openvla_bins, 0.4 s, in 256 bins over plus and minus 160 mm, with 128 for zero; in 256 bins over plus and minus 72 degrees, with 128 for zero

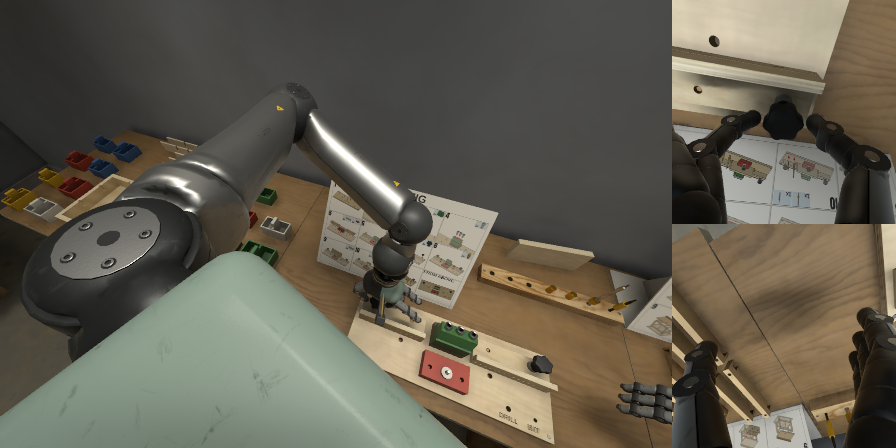R 631 381 475, 0 60 80, -75 -53 40, 126, tips 0 -75 145, 23 74 147, 0 74 147, -23 74 147. L 107 198 664, 0 60 80, -96 -22 17, 43, tips 0 31 145, 23 -102 129, 0 -30 146, -23 -101 131. Base. Head 42 53. Camera 733, 0 -61 -80

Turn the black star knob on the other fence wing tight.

128 128 128 128 128 128 255 128 128 128 128 128 128 128 128 128 128 128 128 128 128 128 128 128 128 63 128 123 128 128 128 128 128 134 128 128 128 128 128 128 128 128 128
